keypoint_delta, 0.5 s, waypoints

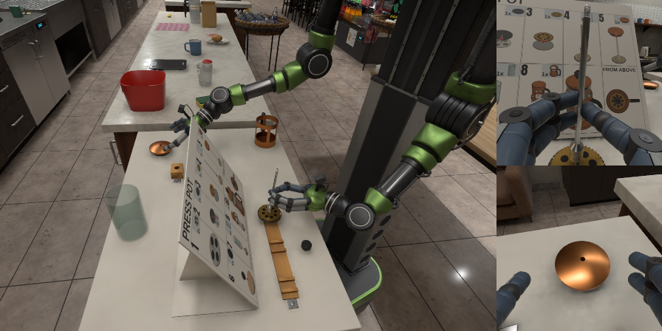R -256 570 873, -81 58 10, 6 -10 99, 100, tips 0 -59 145, 12 58 146, -12 58 147. L 102 543 563, -100 -2 2, 2 5 100, 1, tips 0 10 145, 12 -9 146, -12 -8 147. Base. Camera 642, 3 62 79, 100 -5 0

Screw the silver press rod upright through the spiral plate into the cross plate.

R500500500499501495500500504t500500501i500501500m500500501 L503501502499499495500500504t500492497i500508496m500509496 B500500500
